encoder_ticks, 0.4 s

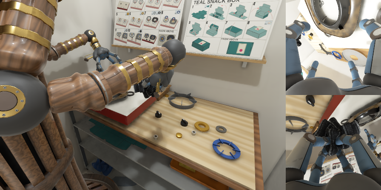R joints 9 -42 44 133 71 -76 -89, 304 -433 1077, 69 27 -67, 41 62 68, 16, tips 0 -19 175, 18 1 174, -6 17 176, -22 -4 178. L joints 0 24 -29 84 51 -100 -62, 576 -127 1039, -29 -55 -78, 8 80 -59, 175, tips 0 101 179, 93 0 179, 0 -93 179, -93 0 179. Torso joints 615. Base. Camera -374 -473 1362, 88 11 -47, 12 -99 -1
2152,1573,2551,3556,2854,1187,1033,16,0,-19,175,18,1,174,-6,17,176,-22,-4,178,2051,2317,1723,3001,2624,907,1338,175,0,101,179,93,0,179,0,-93,179,-93,0,179,615,0,0,2048

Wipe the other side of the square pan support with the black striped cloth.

2157,1571,2545,3562,2845,1192,1038,2,0,11,153,-25,0,137,0,-28,135,26,0,136,2090,2207,1716,3161,2549,919,1334,144,0,86,179,74,0,179,0,-76,179,-75,0,179,615,0,0,2048
